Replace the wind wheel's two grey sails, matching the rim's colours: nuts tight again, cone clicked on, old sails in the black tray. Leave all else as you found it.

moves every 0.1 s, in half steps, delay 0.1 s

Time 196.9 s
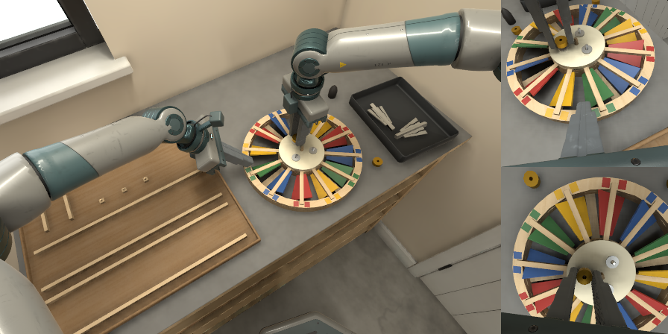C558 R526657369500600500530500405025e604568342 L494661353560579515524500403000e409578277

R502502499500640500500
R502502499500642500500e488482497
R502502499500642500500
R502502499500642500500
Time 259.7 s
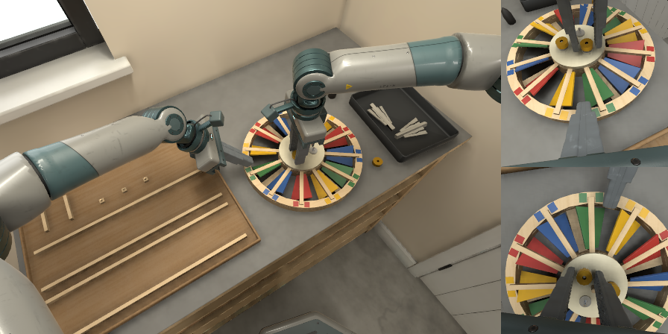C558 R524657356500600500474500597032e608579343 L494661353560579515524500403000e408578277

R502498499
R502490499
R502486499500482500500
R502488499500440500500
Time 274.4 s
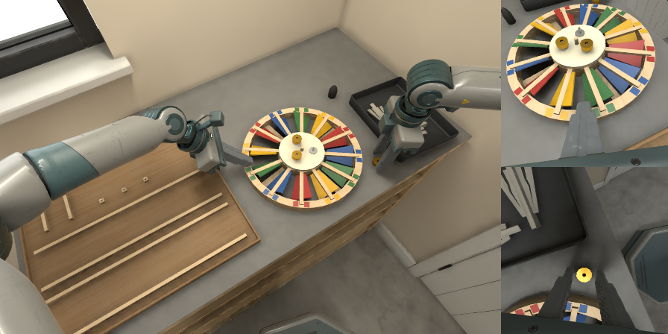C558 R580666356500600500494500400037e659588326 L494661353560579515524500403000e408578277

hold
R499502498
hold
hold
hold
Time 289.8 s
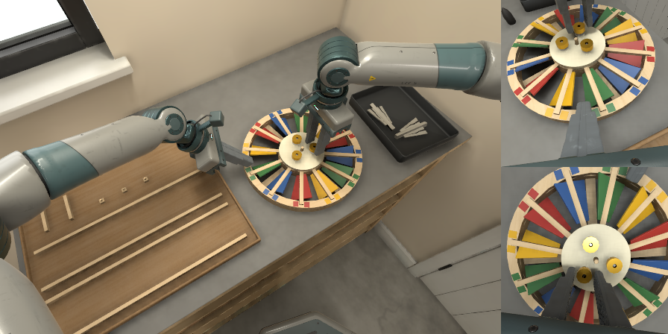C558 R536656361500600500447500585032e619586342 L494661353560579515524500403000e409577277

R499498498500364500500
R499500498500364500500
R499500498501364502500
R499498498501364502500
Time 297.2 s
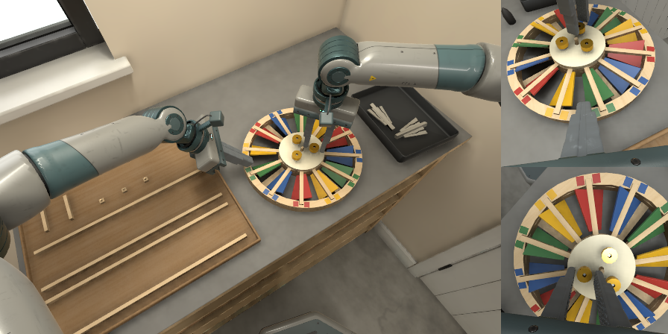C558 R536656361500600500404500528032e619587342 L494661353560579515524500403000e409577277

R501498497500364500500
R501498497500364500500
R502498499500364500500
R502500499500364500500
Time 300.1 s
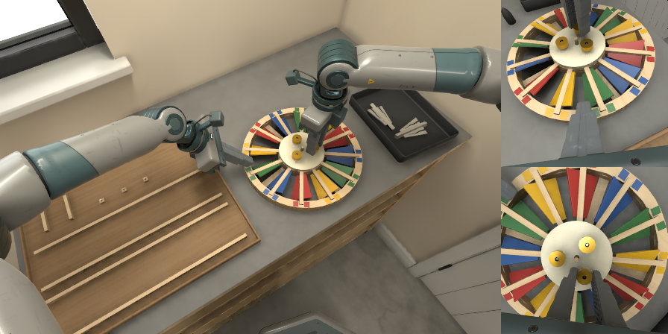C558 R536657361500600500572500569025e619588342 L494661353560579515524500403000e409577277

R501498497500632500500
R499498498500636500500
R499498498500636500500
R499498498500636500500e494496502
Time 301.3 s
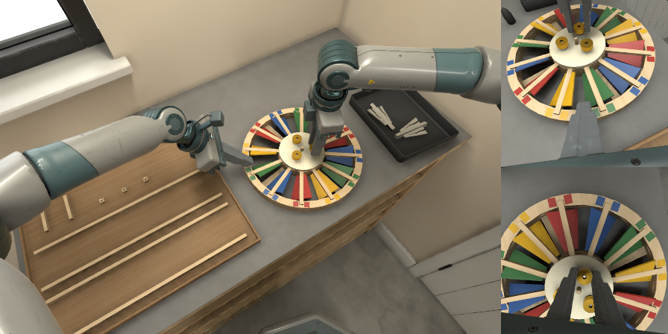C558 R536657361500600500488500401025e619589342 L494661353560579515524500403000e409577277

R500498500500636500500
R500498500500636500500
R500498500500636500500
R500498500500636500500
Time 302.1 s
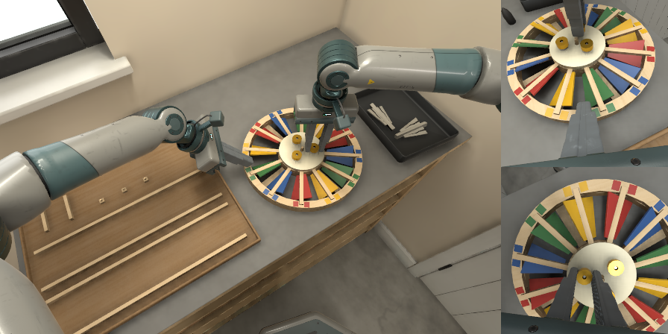C558 R536657361500600500402500522025e619589342 L494661353560579515524500403000e409578277

R500498500500636500500
R500498500500634500500
R500498500500600500500
R500498500500554500500
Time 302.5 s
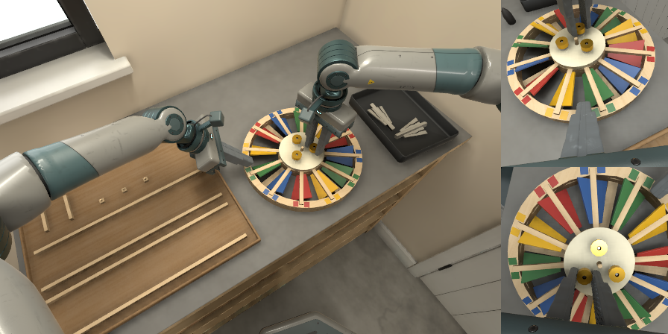C558 R536657361500600500441500581025e619589342 L494661353560579515524500403000e409578277

hold
hold
hold
R500498500500500500510
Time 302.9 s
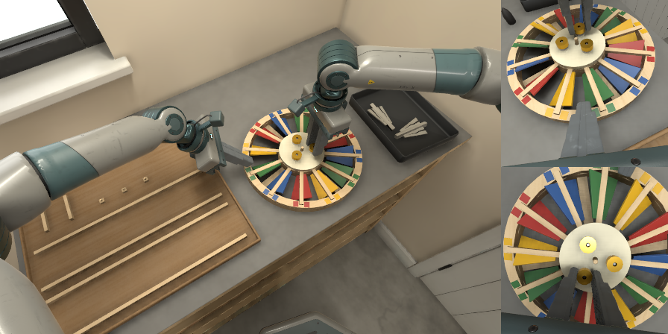C558 R536657361500600500462500592025e619589342 L494661353560579515524500403000e409578277

R500498500500500500508
hold
R501494497
R501486497500496500500
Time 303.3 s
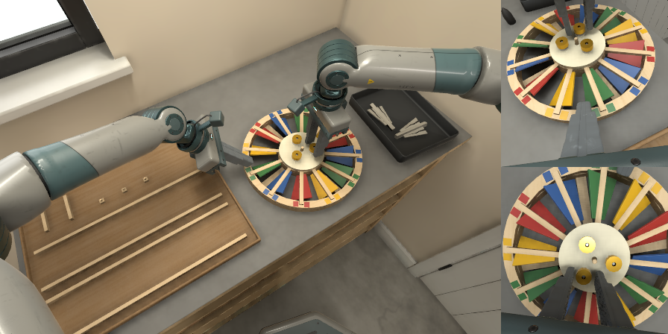C558 R536657361500600500462500593035e619589342 L494661353560579515524500403000e409578277

R501486497500462500500
R502490499500418500500
R501496497500382500500
R501498497500368500500e496496502
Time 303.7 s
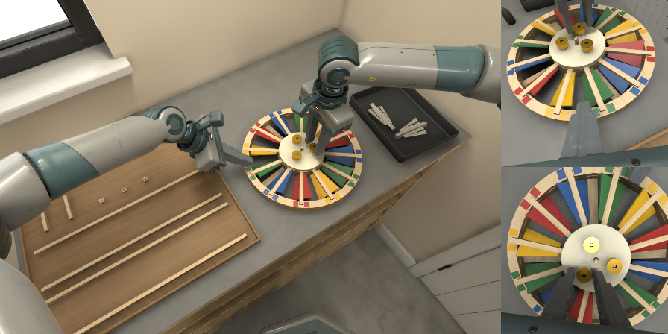C558 R536656361500600500444500583033e619588342 L494661353560579515524500403000e409578277

R499500498500364500500
R500500500500364500500
R502500499500364500500
R502498499500364500500
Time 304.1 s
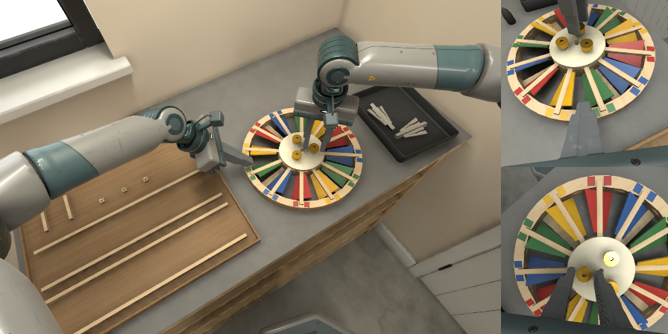C558 R536656361500600500400500506033e619588342 L494661353560579515524500403000e409577277

R501498497501364502500
R499498498501364502500
R499498498500364500500
R500498500500364500500e496496502
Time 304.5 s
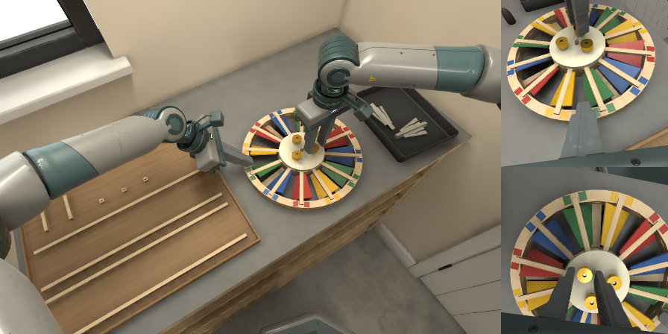C558 R536656361500600500421500438033e619588342 L494661353560579515524500403000e409577277

R500498500500364500500
R502498499500364500500
R501500497500364500500
R501500497500364500500
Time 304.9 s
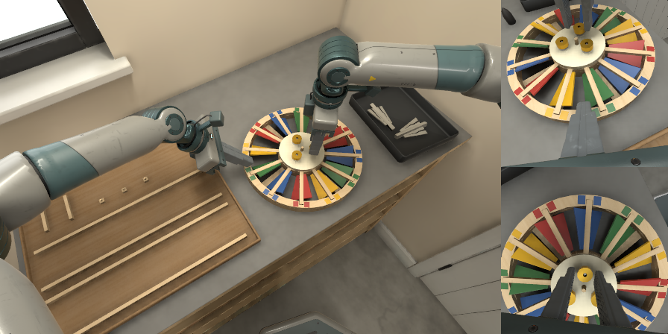C558 R536656361500600500493500400033e619587342 L494661353560579515524500403000e409577277

R501500497500364500500
R502498499500364500500
R500498500500364500500e496496502
R500498500500364500500
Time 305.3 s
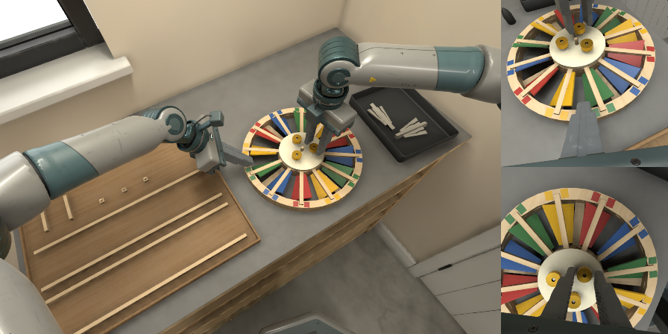C558 R536656361500600500576500435033e619588342 L494661353560579515524500403000e409577277

R499498498500364500500
R501498497500364500500
R501498497500364500500
R502498499500364500500
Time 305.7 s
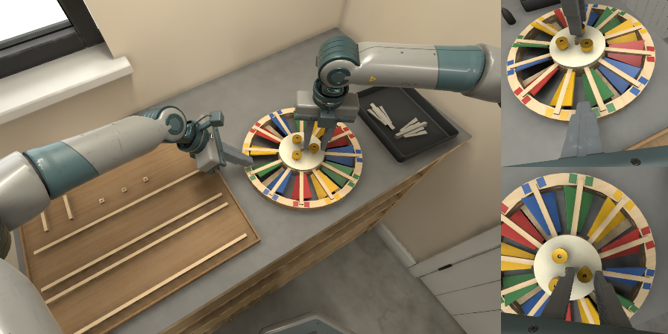C558 R536656361500600500600500502033e619588342 L494661353560579515524500403000e409577277

R501500497502364499500
R500504500502394499500
R499510498500438500500
R500510500
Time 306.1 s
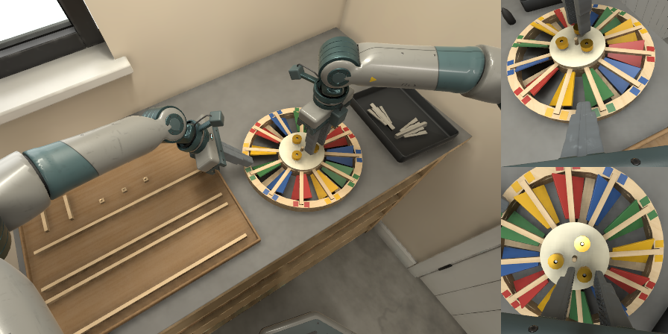C558 R536656361500600500565500576033e619589342 L494661353560579515524500403000e409577277

R501508497500494500468
hold
R501500497
R501500497500530500500
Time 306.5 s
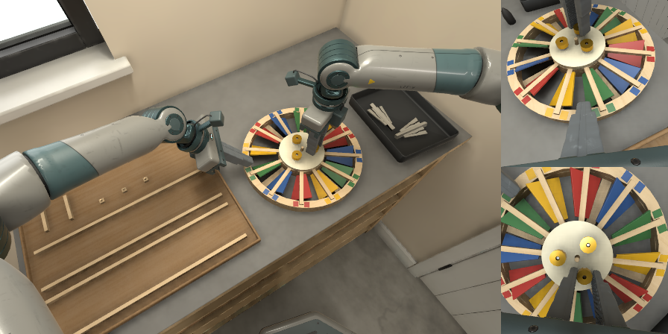C558 R536657361500600500561500580025e619589342 L494661353560579515524500403000e409577277

R502500499500574500500e494494502
R501500497500612500500
R501500497500630500500
R501500497500636500500
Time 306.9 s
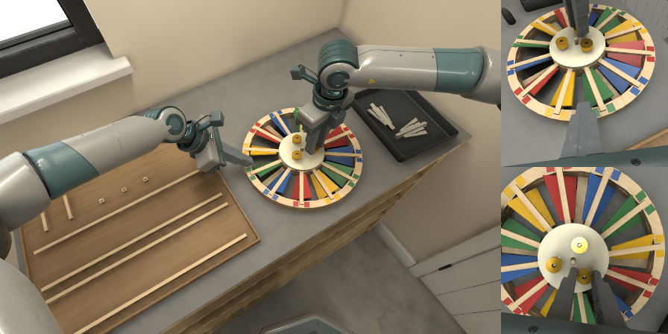C558 R536657361500600500584500554025e619588342 L494661353560579515524500403000e409578277

R499500498500636500500
R499500498500636500500
R499500498500636500500
R499500498500636500500
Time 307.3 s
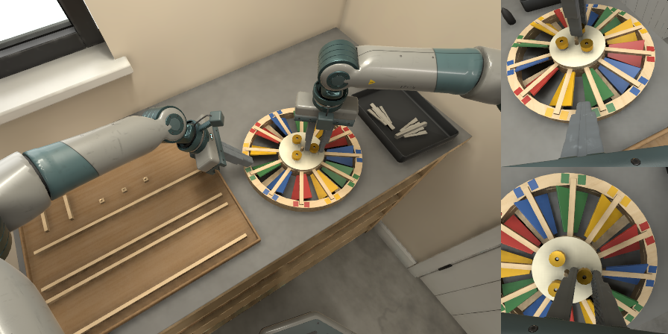C558 R536657361500600500597500474025e619589342 L494661353560579515524500403000e409578277

R499500498500636500500
R499500498500636500500e496498502
R499500498500636500500
R499500498500636500500
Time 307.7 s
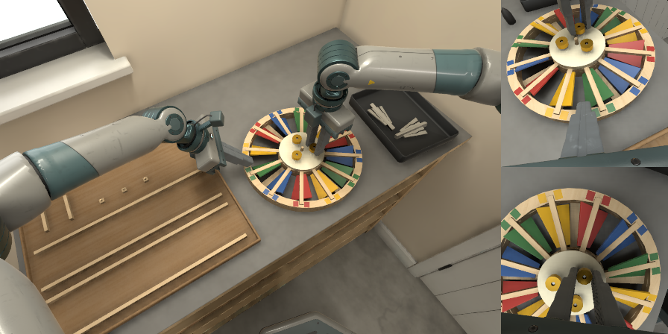C558 R536657361500600500546500411025e619589342 L494661353560579515524500403000e409578277

R499500498500636500500
R499500498501636502500
R500500500501636502500
R500500500501636502500
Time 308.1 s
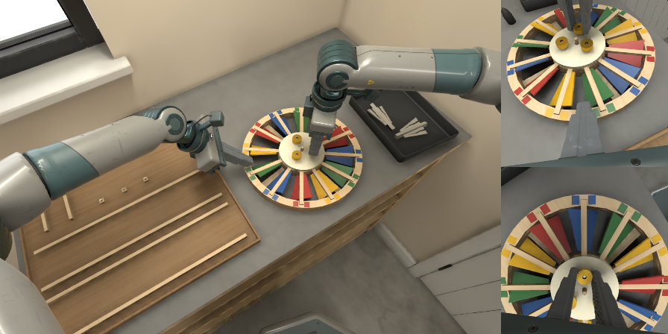C558 R536657361500600500456500410025e619589342 L494661353560579515524500403000e409578277

R500500500500636500500
R500500500500636500500
R500500500500636500500
R500500500501638502500e500498500
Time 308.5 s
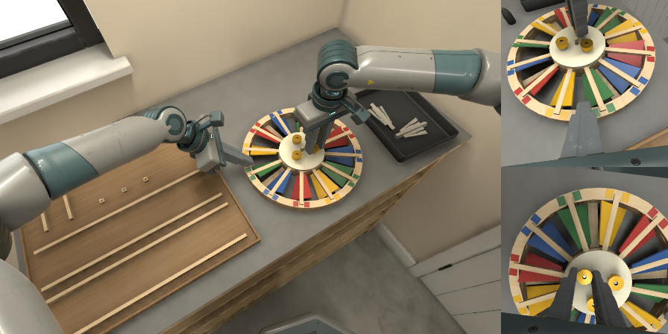C558 R536657361500600500404500472025e619590342 L494661353560579515524501403000e409578277

R500500500502638499500
R500500500502636499500
R500500500500636500500
R499500498501636502500
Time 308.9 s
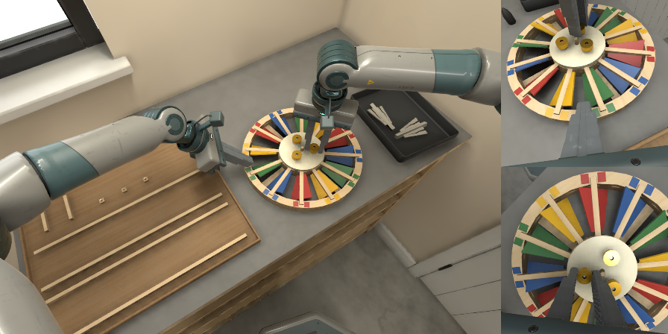C558 R536657361500600500410500543024e619589342 L494661353560579515524500403000e409578277

R499500498501616502500
R499500498500574500500
hold
hold
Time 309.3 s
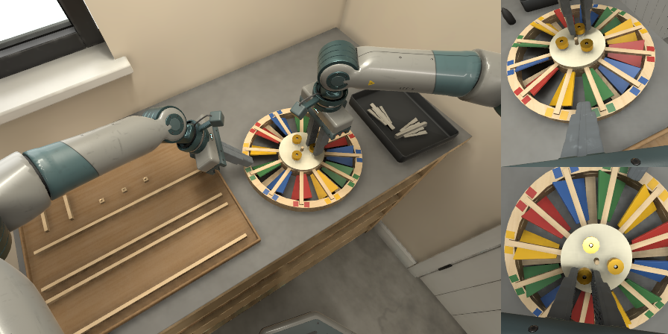C558 R536658361500600500457500590023e619590342 L494661353560579515524500403000e409578277

hold
hold
R500500500500504500510
R500500500500504500509
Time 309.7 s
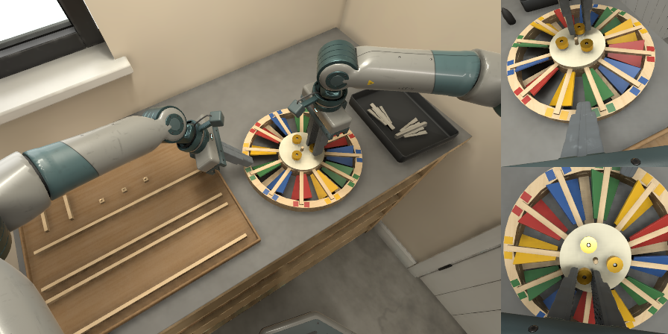C558 R536658361500600500460500592024e619590342 L494661353560579515524500403000e409578277

hold
hold
R502490499
R503472501
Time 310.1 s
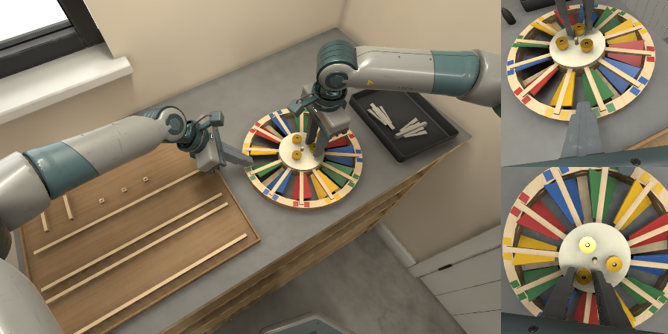C558 R536658361500600500462500592032e619590342 L494661353560579515524500403000e409578277

R510460518500492500500
R522464551500478500500
R535476587500464500500
R545490614500456500500
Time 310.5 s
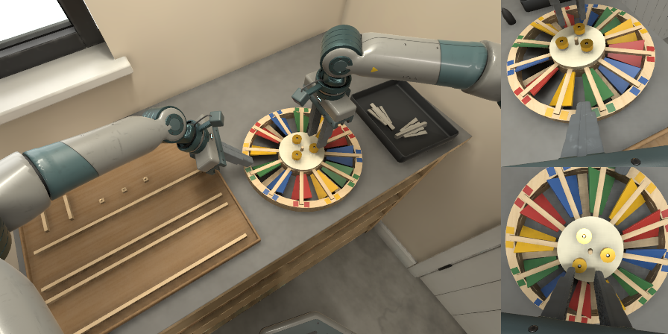C558 R539652369500600500452500588032e620587342 L494661353560579515524501403000e409578277

R550498626500452500508
R554502629503450501500
R554502631503448501500
R554502631503448501500
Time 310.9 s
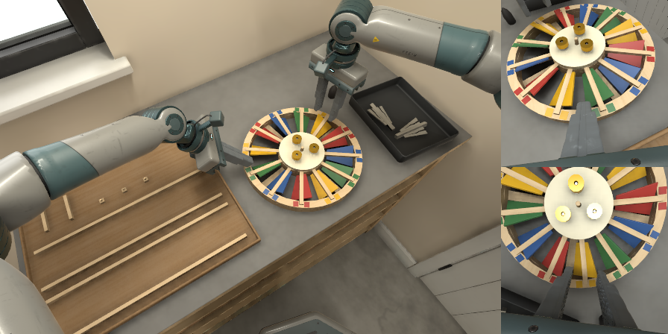C558 R548652392500600499428500570040e618587342 L494661353560579515524500403000e409578277

R550502626502450499500
R546502617504454498500
R538500599504460498500
R530500574504470500500
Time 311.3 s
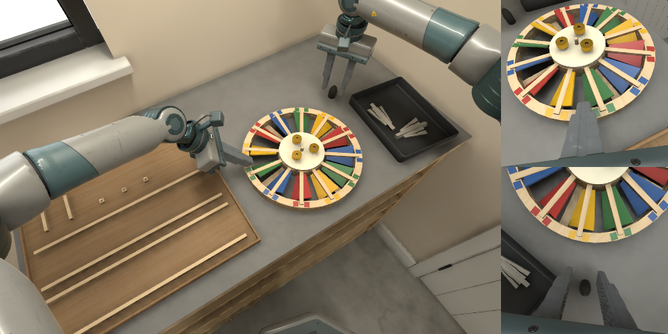C558 R556652413500600499411500546040e606587344 L494661353560579515524500403000e409577277

R521500548504480500500
R510500524
R504498509
hold
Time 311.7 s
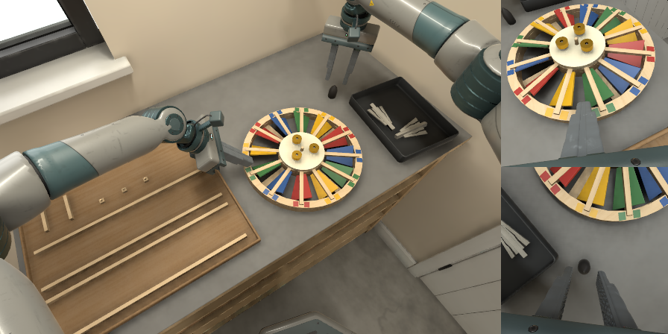C558 R559653419500600500408500538040e599587344 L494661353560579515524500403000e409577277

hold
hold
R500520496500500500497
R500538496
R502550495
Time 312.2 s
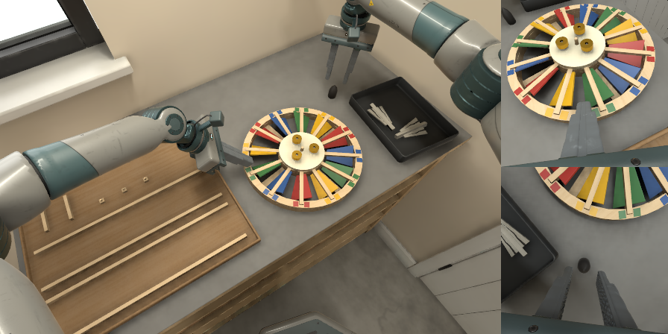C558 R559653420500600500408500538039e599587344 L494661353560579515524500403000e409577277

R500546496
R500540496
R500536496
R501524497
